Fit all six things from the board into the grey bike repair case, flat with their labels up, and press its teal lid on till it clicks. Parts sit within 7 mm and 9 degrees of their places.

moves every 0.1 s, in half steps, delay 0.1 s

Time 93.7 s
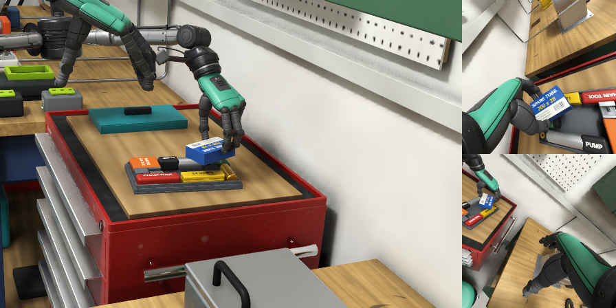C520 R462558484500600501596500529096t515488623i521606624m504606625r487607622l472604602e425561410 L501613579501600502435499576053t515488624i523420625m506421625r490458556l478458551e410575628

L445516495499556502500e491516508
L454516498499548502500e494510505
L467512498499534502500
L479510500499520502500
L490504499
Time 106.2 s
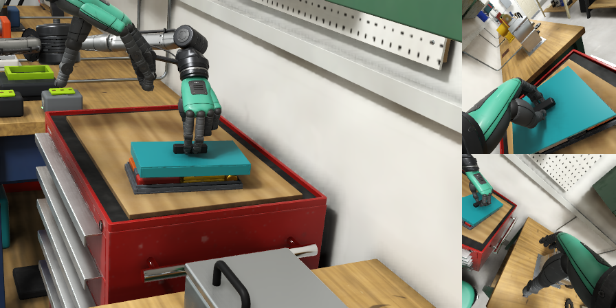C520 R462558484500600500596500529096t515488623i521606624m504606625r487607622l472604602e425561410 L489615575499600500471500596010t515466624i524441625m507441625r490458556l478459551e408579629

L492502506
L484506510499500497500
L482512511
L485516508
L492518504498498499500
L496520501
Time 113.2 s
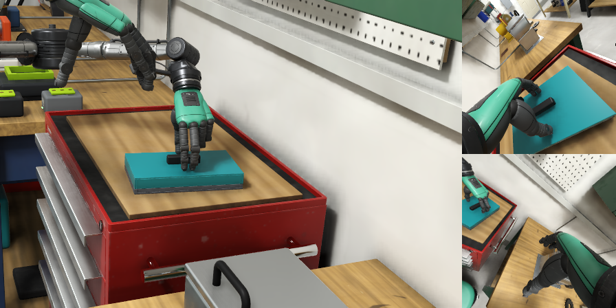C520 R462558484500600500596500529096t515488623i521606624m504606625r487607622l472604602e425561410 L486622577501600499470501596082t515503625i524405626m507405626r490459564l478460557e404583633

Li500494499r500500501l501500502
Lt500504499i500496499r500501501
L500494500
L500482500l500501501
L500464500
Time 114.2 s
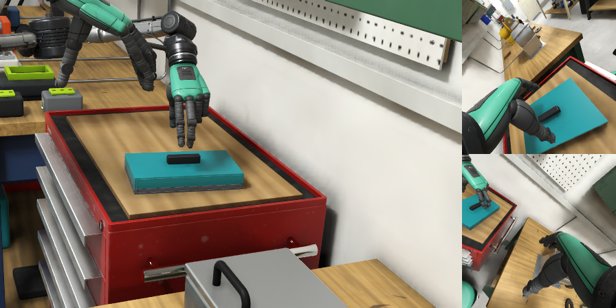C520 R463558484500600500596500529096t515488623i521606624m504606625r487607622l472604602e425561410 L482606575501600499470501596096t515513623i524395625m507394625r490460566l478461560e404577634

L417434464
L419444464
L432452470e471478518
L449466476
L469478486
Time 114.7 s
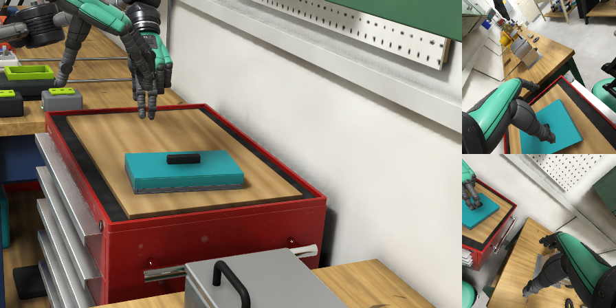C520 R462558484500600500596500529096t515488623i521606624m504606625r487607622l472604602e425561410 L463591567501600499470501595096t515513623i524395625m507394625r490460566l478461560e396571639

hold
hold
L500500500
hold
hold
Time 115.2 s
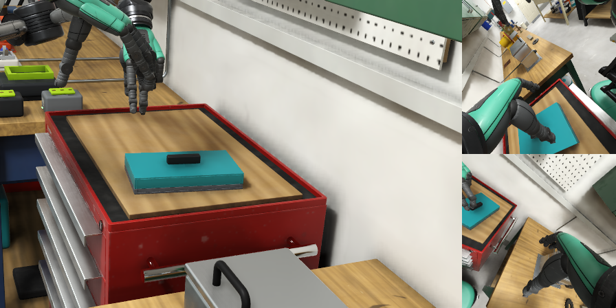C520 R462558484500600500596500529096t515488623i521606624m504606625r487607622l472604602e425561410 L460589566501600499470501596096t515513623i524395625m507394625r490460566l478461560e394570640

hold
hold
hold
hold
hold
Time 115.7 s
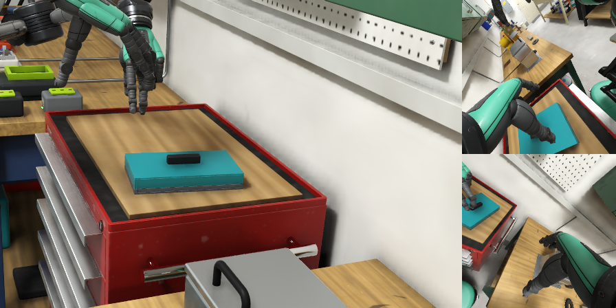C520 R462558484500600500596500529096t515488623i521606624m504606625r487607622l472604602e425561410 L460589566501600499470501596096t515513623i524395625m507394625r490460566l478461560e394570640

hold
hold
hold
hold
hold
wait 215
done
